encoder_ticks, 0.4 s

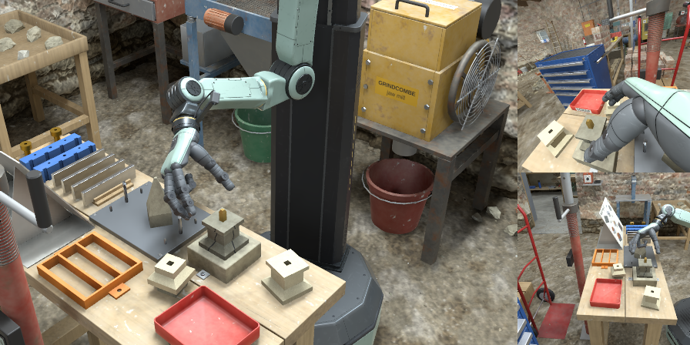R joints 31 -3 109 46 -72 6, 565 -54 156, 25 69 -68, 94 -35 0, 109, tips 20 -7 149, 31 120 150, 8 121 150, -14 48 80. Torso joints 729. Camera 1648 457 1023, -78 -28 -56, -34 94 0
2397,2019,3292,2572,1228,2114,109,20,-7,149,31,120,150,8,121,150,-14,48,80,729

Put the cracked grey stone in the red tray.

2335,2004,3224,2565,1331,2095,79,20,10,149,31,104,150,8,104,150,-14,48,80,729
